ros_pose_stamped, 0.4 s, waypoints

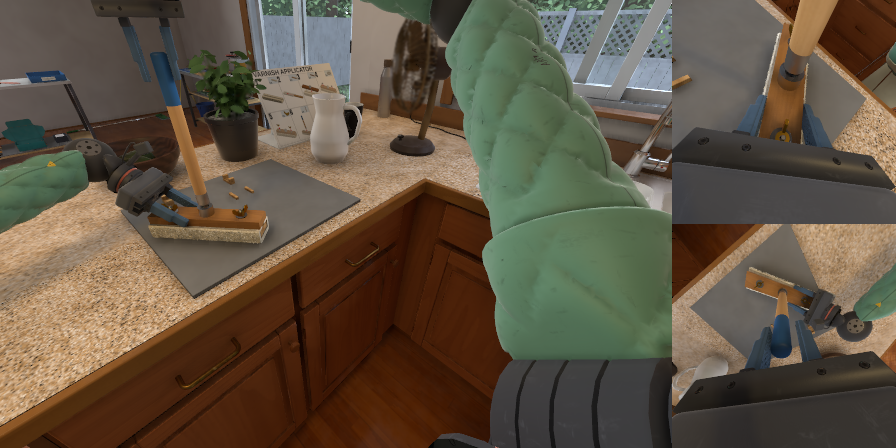R 734 -101 343, 1 0 -100, 11 99 0, 33. L 765 -72 59, -51 -64 -58, -79 62 0, 48. Base. Camera 138 -50 408, 68 -46 -57, -55 -83 1
right_pose: {position: {x: 0.7339, y: -0.1007, z: 0.3429}, orientation: {x: 0.054, y: 0.999, z: 0.000, w: 0.003}}
right_gripper: {position: 0.0328}
left_pose: {position: {x: 0.7650, y: -0.0719, z: 0.0594}, orientation: {x: 0.388, y: -0.798, z: 0.200, w: 0.415}}
left_gripper: {position: 0.0478}
base: {forward: 0.0000, left: 0.0000, turn_left: 0.000}

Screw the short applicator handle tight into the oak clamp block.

right_pose: {position: {x: 0.7343, y: -0.0999, z: 0.3428}, orientation: {x: -0.062, y: 0.998, z: -0.001, w: 0.002}}
right_gripper: {position: 0.0000}
left_pose: {position: {x: 0.7653, y: -0.0719, z: 0.0597}, orientation: {x: 0.390, y: -0.798, z: 0.202, w: 0.413}}
left_gripper: {position: 0.0377}
